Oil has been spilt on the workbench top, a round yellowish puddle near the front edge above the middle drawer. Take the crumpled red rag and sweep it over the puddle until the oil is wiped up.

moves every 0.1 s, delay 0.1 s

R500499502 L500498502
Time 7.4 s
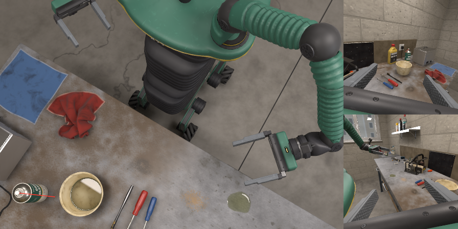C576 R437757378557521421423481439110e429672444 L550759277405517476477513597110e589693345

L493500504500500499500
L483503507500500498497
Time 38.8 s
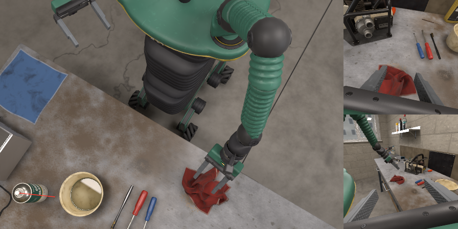C576 R437757378557521421423481439110e429672444 L528798264459576450423500564066e556681342

hold
hold
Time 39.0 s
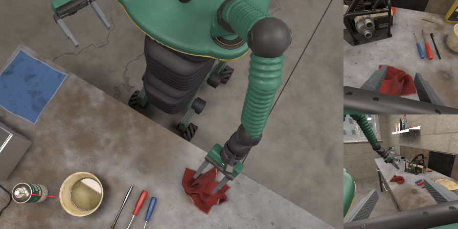C576 R437757378557521421423481439110e429672444 L528798264459576450423500564066e556681342

done
